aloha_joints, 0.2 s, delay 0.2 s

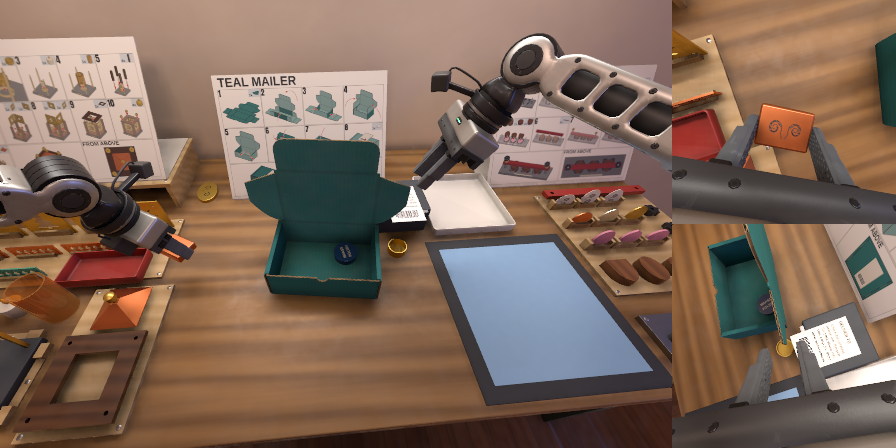R joints 79 39 -75 79 103 -79 -52, 526 -133 1026, -1 48 -88, 100 0 -2, 29. L joints 97 76 -119 113 76 -52 19, 423 334 916, 28 -11 -95, -38 -93 0, 57. Torso joints 466. Base. Head 3 48. Camera 119 4 1338, 67 3 -74, 5 -100 0
[1.687, 1.322, -2.070, 1.967, 1.334, -0.910, 0.327, 0.52, 1.385, 0.680, -1.308, 1.371, 1.804, -1.383, -0.915, 0.26, 0.466, 0.000, 0.000, 0.000, 0.052, 0.837]

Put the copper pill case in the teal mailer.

[1.716, 1.286, -2.032, 2.002, 1.328, -0.985, 0.429, 0.30, 1.384, 0.679, -1.308, 1.368, 1.804, -1.383, -0.918, 0.26, 0.466, 0.000, 0.000, 0.000, 0.054, 0.837]
